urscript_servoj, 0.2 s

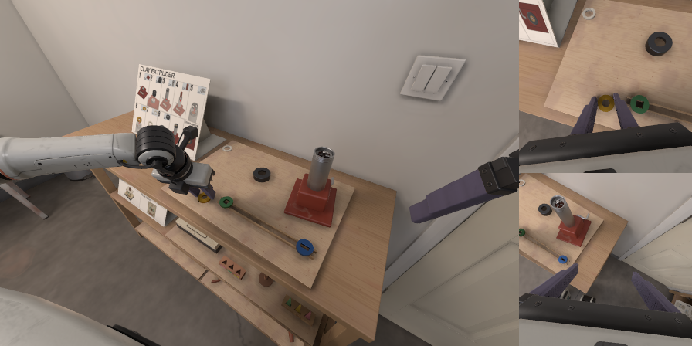R joints 101 52 -64 128 -84 104 66, 399 -189 241, 38 7 -92, 17 -98 0, 128. L joints 84 73 -92 124 -118 73 65, 469 328 30, 41 7 -91, 17 -99 0, 39. Torso joints 344. Base. Head 21 41. Camera 149 30 461, 71 27 -65, 35 -94 0
servoj([1.7666, 0.9133, -1.1121, 2.2276, -1.4619, 1.8174, 1.1446]) # right
rq_move(0) # right
servoj([1.4625, 1.2675, -1.6004, 2.1564, -2.0592, 1.2804, 1.1414]) # left
rq_move(177) # left
set_torso([0.344])
set_base([0.000, 0.000, 0.0000])
set_head([0.3597, 0.7129])

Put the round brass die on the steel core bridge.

servoj([1.7664, 0.9144, -1.1118, 2.2283, -1.4616, 1.8171, 1.1444]) # right
servoj([1.4893, 1.2632, -1.5751, 2.1620, -2.0220, 1.3186, 1.1325]) # left
rq_move(197) # left
set_base([0.000, 0.000, -0.0004])
set_head([0.3611, 0.7135])
